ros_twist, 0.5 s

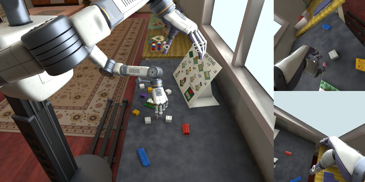R 620 76 491, 0 0 -100, 100 0 0, 96, tips 15 -12 123, 21 106 124, 4 106 125, -13 107 122, -28 104 102. L 496 253 50, 0 0 -100, -45 89 0, 34, tips 15 -22 124, 23 -71 126, 6 -72 126, -10 -40 66, -22 -39 60. Base. Camera 663 -511 734, -28 77 -57, 95 31 -6

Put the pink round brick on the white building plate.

right_twist: {linear: {x: 0.000, y: 0.000, z: 0.000}, angular: {x: 0.00, y: 0.00, z: 0.00}}
right_gripper: {position: 0.096}
right_thumb: {thumb_x: 0.000, thumb_y: 0.000, thumb_z: 0.000}
right_index: {index_x: 0.000, index_y: 0.000, index_z: 0.000}
right_middle: {middle_x: 0.000, middle_y: 0.000, middle_z: 0.000}
right_ring: {ring_x: 0.000, ring_y: 0.000, ring_z: 0.000}
right_little: {little_x: 0.000, little_y: 0.000, little_z: 0.000}
left_twist: {linear: {x: 0.001, y: -0.001, z: -0.006}, angular: {x: 0.00, y: 0.01, z: 0.01}}
left_gripper: {position: 0.030}
left_thumb: {thumb_x: -0.002, thumb_y: 0.007, thumb_z: 0.002}
left_index: {index_x: 0.000, index_y: -0.003, index_z: 0.000}
left_middle: {middle_x: 0.000, middle_y: 0.000, middle_z: 0.002}
left_ring: {ring_x: 0.001, ring_y: 0.000, ring_z: 0.002}
left_little: {little_x: 0.000, little_y: 0.000, little_z: 0.000}
cmd_vel: {linear: {x: 0.000, y: 0.000}, angular: {z: 0.000}}
